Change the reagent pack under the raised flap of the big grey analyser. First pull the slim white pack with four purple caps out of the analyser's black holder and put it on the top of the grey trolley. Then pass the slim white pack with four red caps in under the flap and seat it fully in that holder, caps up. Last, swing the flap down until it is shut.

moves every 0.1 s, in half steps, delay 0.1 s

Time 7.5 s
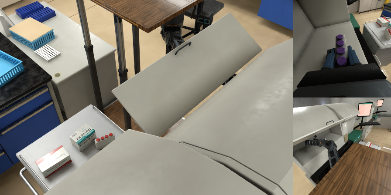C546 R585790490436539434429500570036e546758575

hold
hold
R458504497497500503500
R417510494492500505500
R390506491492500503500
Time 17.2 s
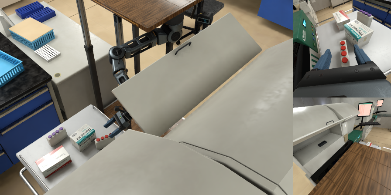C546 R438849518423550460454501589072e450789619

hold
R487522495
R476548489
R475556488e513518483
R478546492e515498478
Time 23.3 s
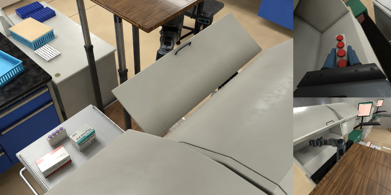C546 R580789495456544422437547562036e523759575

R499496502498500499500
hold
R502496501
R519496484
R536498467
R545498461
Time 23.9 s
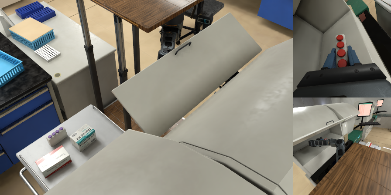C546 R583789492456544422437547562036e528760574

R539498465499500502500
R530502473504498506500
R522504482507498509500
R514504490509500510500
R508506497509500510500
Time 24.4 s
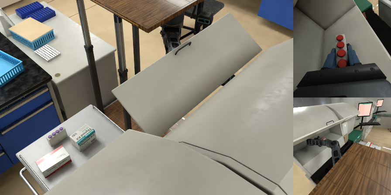C546 R591791484454545424435542564036e541762574

R503506497509500510500
R503504497509500510500
R505504498508500507500
R504504500508500507500
R504504500509498510500
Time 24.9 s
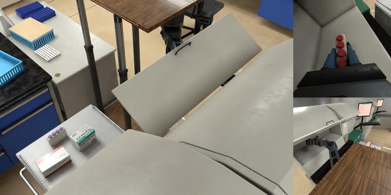C546 R593793482450547428432530567036e547763574

R505504498509500510500
R503504497507500509500
R504504500507500509500
R503504499508500507500
R504504500508500507500
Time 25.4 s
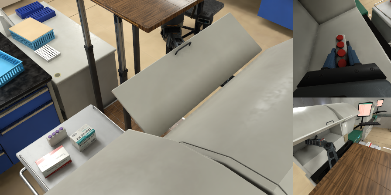C546 R594795481446548431430520569036e552765575

R503504499506500507500
R503504499506500507500
R503504499507500509500
R502504501507500509500
R502504501506500507500
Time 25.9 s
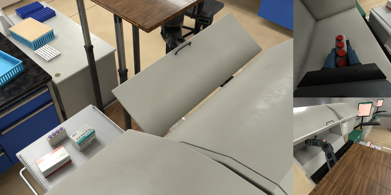C546 R595797480442549435429510570036e558766576

R501504498506500507500
R503504499506498507500
R504502501506500507500
hold
R501498503
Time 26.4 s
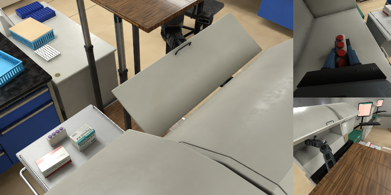C546 R596799480439550438429500570036e565769577

hold
hold
R499498504500500500536
hold
hold
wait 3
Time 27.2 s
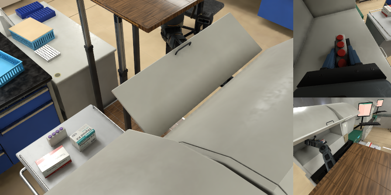C546 R596800480439550438429500570048e565769577

hold
hold
hold
hold
R502494505500498500500
R521488525500486500500
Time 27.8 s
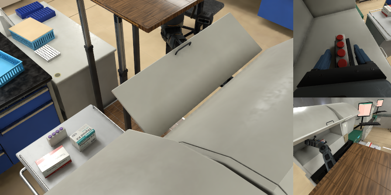C546 R596800480439550438429500570072e565769577

R542482548500476500500
R555478564500468500500
R557480564500468500500
R535484543500480500500
R513492518500492500500
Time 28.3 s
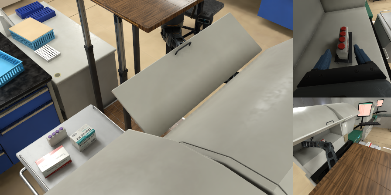C546 R607797491453550427416500554072e554762575

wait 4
R499496504
hold
hold
hold
R473496532
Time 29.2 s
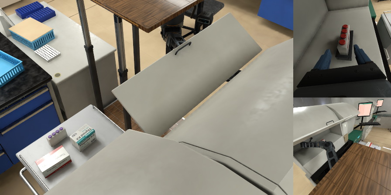C546 R608796493456550425414500551072e553761575

R444498562501498498500
R425506574507494494500
R422518575515488489460
R420516577522486482460
R418506576527486480460
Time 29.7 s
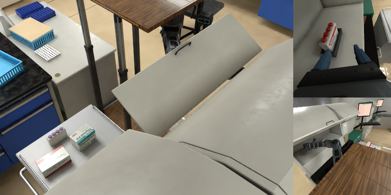C546 R595799507462555426411501546072e531758575

R418492576529486481500
R419478574528486483460
R417468571525486484460
R416460569520486486468
R417452563516484487500
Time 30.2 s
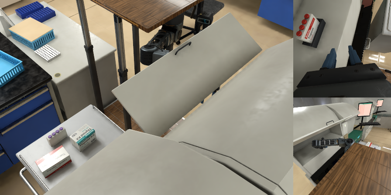C546 R572796527484577438406508534031e491757586

R419444557512484490500
R419438551507482492500
R421432545505482493500
R421426539500482496500
R425418534497480497500
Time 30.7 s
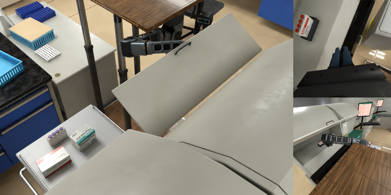C546 R551780541500582443403514520012e467756604

R427414528494480498500
R430412523492480499500
R433408520489480500500
R439402515485480499500
R443398509483478500500
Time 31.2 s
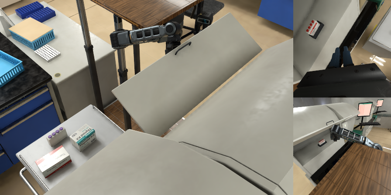C546 R532758546512578438401516500012e454756619

R447396504480476501500
R452394497478476500500
R454392491477476500500
R457392484475474499500
R462396477474472496500
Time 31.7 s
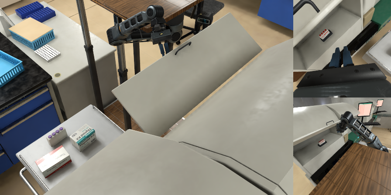C546 R519730545527565429404514476012e451755624

R470402467474472496500
R478410455474472496500
R490420441474470495500
R502434428476470495500
R517460415481470499500
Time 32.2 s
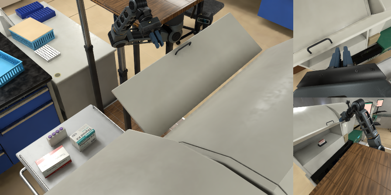C546 R513707533549547427415508448012e458755615

R535484406488470504500
R550510408495474507500
R554526420500480511500
R535520451501488509500
R514506486
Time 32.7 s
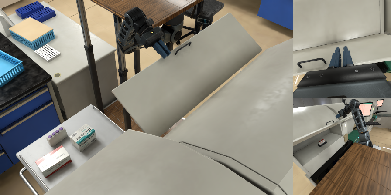C546 R522707511563545437429501430012e471752601

hold
hold
hold
hold
R500510506
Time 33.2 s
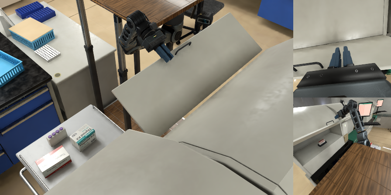C546 R523708509563547438430500429012e473752600

R496522509
R493528512
R492528514502500501500
R484542520501500498500
R475560527499500497500e462572516
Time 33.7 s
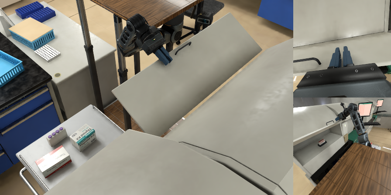C546 R522714511563547438430500429012e469757601

R471580532497500497500e459594519
R472590530497500497500e457600529
R478598524497500497500e464602527
R485600518497500497500
R495606509497500497500
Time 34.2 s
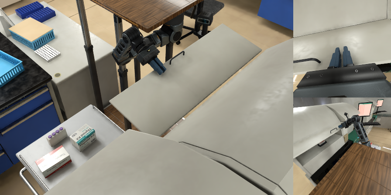C546 R516739517564543436429500429012e458786608

R501604503497500497500
R511602493
R516600485497500497500
R526596478
R532592471497500497500
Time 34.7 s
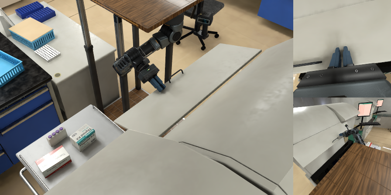C546 R518767515565539435429500429012e459810612

R539588464497500497500
R546584457497500497500
R553574451497500497500
R557566446497500497500
R557556446497500497500
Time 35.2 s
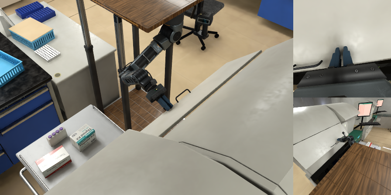C546 R530789503566535434429500429013e469825609

R556544448
R549532454499500497500
R543522459
R537516465499500497500
R533510470
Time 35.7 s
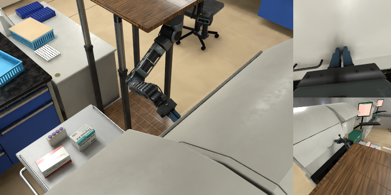C546 R543800490567532433429500429012e479827602

R527506474498500499500
R523502479498500499500
R513500488
R505496498
R489488513
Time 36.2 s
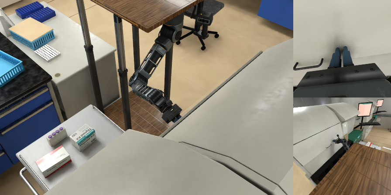C546 R548802486568530433430500429012e482827600

R471480532500500500540
R451468550500500500540
R444464558500500500540
R445464556500500500540
R451470550500500500540
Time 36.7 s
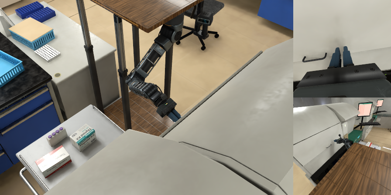C546 R538796496567530433429500429015e474828607

R471480532500500500540
R491490514500498500532
hold
R499496504
hold
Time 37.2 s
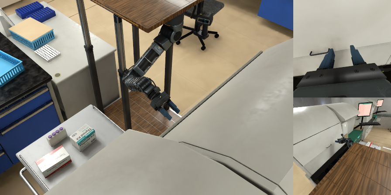C546 R533793500568531433430500429056e471828610

hold
hold
hold
hold
hold
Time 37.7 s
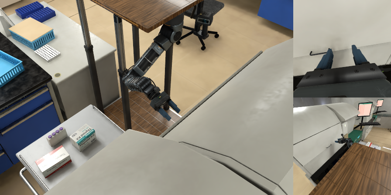C546 R533794501568531433430500429060e471828610

hold
hold
hold
hold
hold
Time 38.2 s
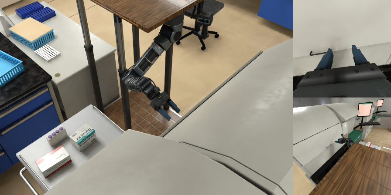C546 R533794501568531433430500429060e471828610

done
